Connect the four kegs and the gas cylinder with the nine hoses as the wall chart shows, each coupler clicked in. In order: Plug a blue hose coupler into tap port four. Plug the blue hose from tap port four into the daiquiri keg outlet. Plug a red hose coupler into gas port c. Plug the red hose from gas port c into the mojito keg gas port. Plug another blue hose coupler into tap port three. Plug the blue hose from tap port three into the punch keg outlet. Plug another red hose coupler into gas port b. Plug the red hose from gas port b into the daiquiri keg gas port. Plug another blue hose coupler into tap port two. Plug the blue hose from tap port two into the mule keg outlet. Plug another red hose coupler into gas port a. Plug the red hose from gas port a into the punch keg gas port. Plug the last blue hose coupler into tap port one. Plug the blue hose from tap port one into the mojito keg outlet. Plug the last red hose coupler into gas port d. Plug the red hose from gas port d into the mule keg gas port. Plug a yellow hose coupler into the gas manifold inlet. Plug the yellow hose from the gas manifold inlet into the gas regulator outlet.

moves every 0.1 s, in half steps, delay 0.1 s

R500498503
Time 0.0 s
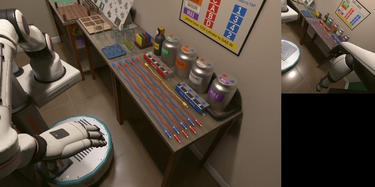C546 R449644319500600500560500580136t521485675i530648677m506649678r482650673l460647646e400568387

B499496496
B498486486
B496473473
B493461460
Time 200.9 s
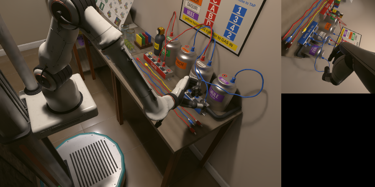C546 R576650391596527504496501600013t525542654i524591656m509561605r486557593l470555585e455549381

hold
hold
R493470511497500497500
R484442525499500496500
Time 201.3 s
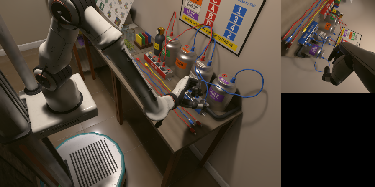C546 R576648391596526504496502600013t525542654i524591656m509561605r486557593l470555585e454548382

R463440556506502501500
R441460583513504510500
R429488600521506519500
R426510603524508524500
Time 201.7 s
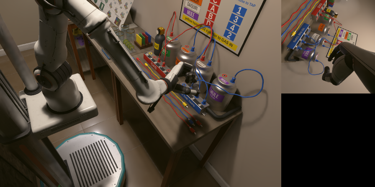C546 R565640407594533503499493600013t525542654i524591656m509561605r486557593l470555585e440541391

R429526600525508528500
R428532599527506530500
R431534596526506533500
R434532597526506533500
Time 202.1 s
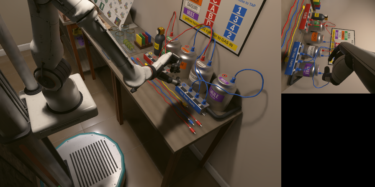C546 R550647429585552505510475596013t525542654i524591656m509561605r486557593l470555585e430538398

R442522603526506533500
R450512607528508531500
R452508613529508533500
R452510613528506534500
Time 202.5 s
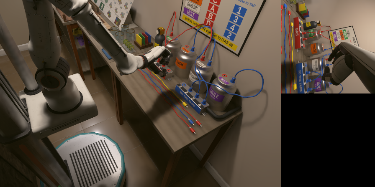C546 R537652453570570512525460588013t525542654i524591656m509561605r486557593l470555585e425537402

R447518607526504536500
R441528602524504537500
R433538592519504536500
R428544583514506537500
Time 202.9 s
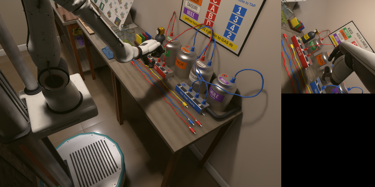C546 R524659475550584521541456580013t525542654i524591656m509561605r486557593l470555585e425537406

R422552575513506538500
R420556570511506540500
R423554570510506538500
R426550580509508539500
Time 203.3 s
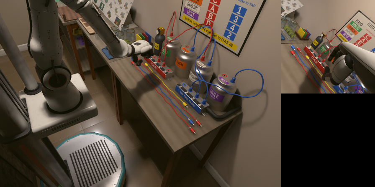C546 R506672492525593526558464573013t525542654i524591656m509561605r486557593l470555585e429538413

R434548587507510538500
R443548595506510536500
R454558596505512535500
R470568591502516532500
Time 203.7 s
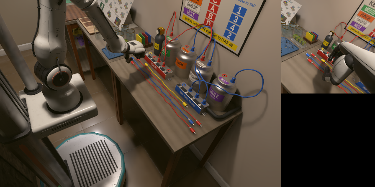C546 R492683512501596528572480567013t525542654i524591656m509561605r486557593l470555585e435543426

R491584584501520530500
R510594574500522528500
R524584550502522522500
R529564530501520514500
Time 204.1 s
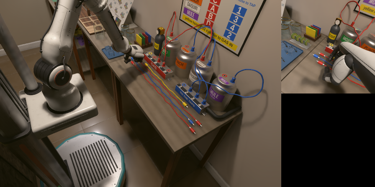C546 R491703528484595528584498554013t525542654i524591656m509561605r486557593l470555585e445556445

R522534511
R511510501
hold
hold
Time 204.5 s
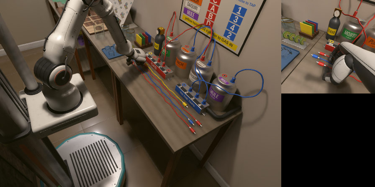C546 R494707530483594529586500550013t525542654i524591656m509561605r486557593l470555585e448560449

hold
hold
R502498496
R503498495
hold
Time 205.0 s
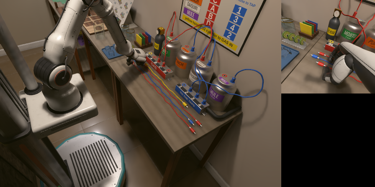C546 R494707530483594529586500550013t525542654i524591656m509561605r486557593l470555585e448560449

R500496497
hold
hold
R490508510501500502500
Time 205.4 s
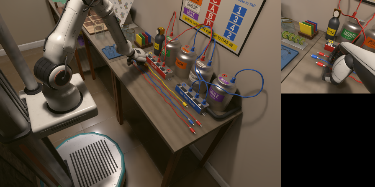C546 R495707530483594530586500550013t525542654i524591656m509561605r486557593l470555585e448560448

R482516525
R480518526
R481514521
R478512502500494500500
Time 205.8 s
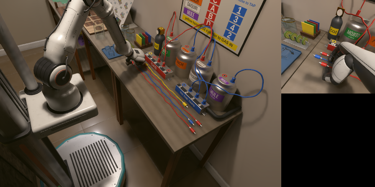C546 R491711535482594530586500550013t525542654i524591656m509561605r486557593l470555585e448563453

R480506488502486499500
R485506484502486499500
R488510489501492502500
R492512493501496502500
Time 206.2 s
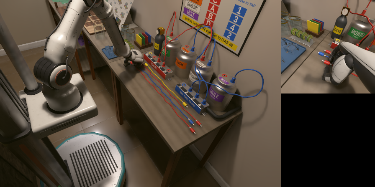C546 R487713533481594528582500557013t525542654i524591656m509561605r486557593l470555585e449564453

R496512495
hold
hold
hold
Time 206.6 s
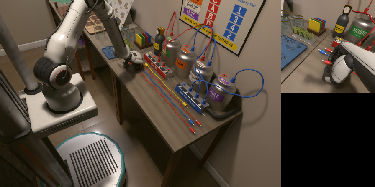C546 R487715533480594529581500558013t525542654i525591656m509561605r486557593l470555585e449565454

Rt499502501i500498501
R500502497t499504501i500496501
Rt500504500
Rt500503500i501495500
Rt500502500i501495500
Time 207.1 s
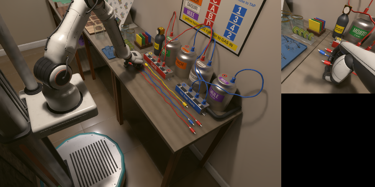C546 R487715533480594529581499558007t525546654i525588657m509561605r486557593l470555585e449565454

Rt500502500i501495500
Rt499502500i500495500
Rt499503500i500495500
Rt500501499i500497499
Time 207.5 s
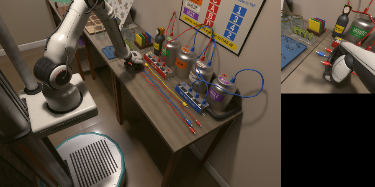C546 R487715533480594529581499558003t525548654i526583657m509561605r486557593l470555585e449565454

Rt501509496i502491495m500500497r500501497l500501497
Rt502516493i503485492m500499495r500500496l501500496
Rt502517492i503483491r500500496l501501496
Rt502516493m500500495r500500496l501501496
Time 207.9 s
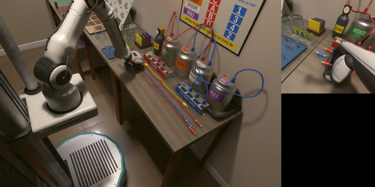C546 R487715533480594529581499558000t525550653i526581656m509561601r486557590l470556581e450565454

Rm500500495r500500496l501501496
Rr500501496
Rm500500496r500501496l500501497
Rt502516493m500500496r500501496l500501497
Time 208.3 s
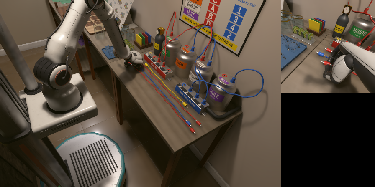C546 R487715533480594529581499558000t525550653i526582656m509561595r486557585l470557577e449565454

R497496497
R497490497m500501497r499501497l500501497
R497482497
R499474498t501512495i502487494m500501497r499502498
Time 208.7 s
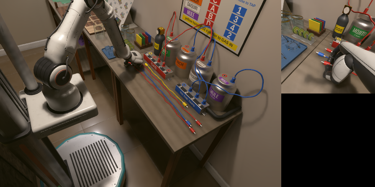C546 R487713533480594529581500558000t525550653i526581656m509562591r486558581l469559573e449563453

R499466498t501508497i502491496m500501497r500502498l500501498
R499460498t501507498i502492497m500502498
R500472497r500502499l500501499
Ri501492496
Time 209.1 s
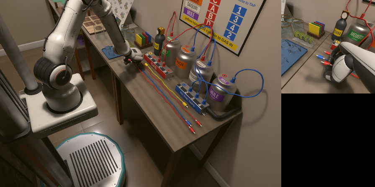C546 R487707533480594529581500558002t525550654i526582657m509564588r486560579l469560572e446559449

hold
hold
hold
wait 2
R485474491500488490500
